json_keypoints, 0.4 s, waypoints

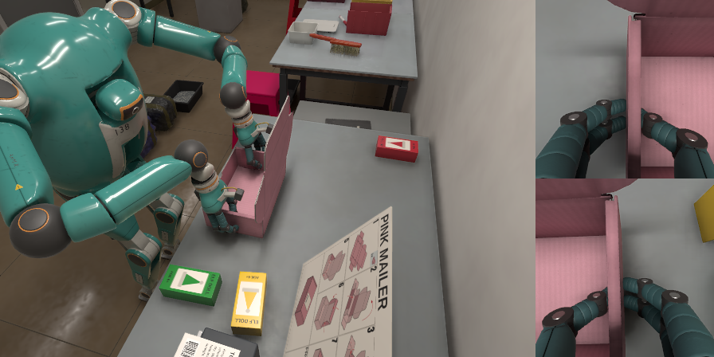R 509 -181 41, 28 0 -96, 1 -100 0, 3, tips 0 -17 144, 12 4 145, -12 3 144. L 510 78 38, 29 0 -96, -4 -100 -1, 4, tips 0 17 143, 12 -4 144, -12 -3 144. Base. Camera 765 -650 726, -22 68 -70, 96 27 -3
{"right": {"points": [474.8, -181.1, 155.7, 508.7, -169.0, 40.6, 509.0, -192.5, 40.6], "thumb": [0.0, -17.1, 143.7], "index": [11.5, 3.6, 144.6], "middle": [-11.5, 3.4, 144.4]}, "left": {"points": [475.4, 78.0, 153.1, 509.2, 65.9, 38.0, 510.2, 89.4, 38.2], "thumb": [0.0, 17.1, 143.5], "index": [11.5, -4.1, 144.5], "middle": [-11.5, -3.0, 144.3]}, "base": [0.0, 0.0, 0.000]}

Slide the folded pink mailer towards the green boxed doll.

{"right": {"points": [474.3, -179.7, 156.0, 508.3, -169.5, 40.9, 508.6, -189.5, 41.0], "thumb": [0.0, 4.7, 133.4], "index": [11.5, -12.2, 135.9], "middle": [-11.5, -10.8, 137.4]}, "left": {"points": [475.0, 80.0, 152.9, 508.9, 69.4, 37.8, 509.8, 89.4, 38.0], "thumb": [0.0, -4.1, 133.5], "index": [11.5, 11.4, 136.5], "middle": [-11.5, 12.2, 136.3]}, "base": [1.8, -6.7, 0.000]}
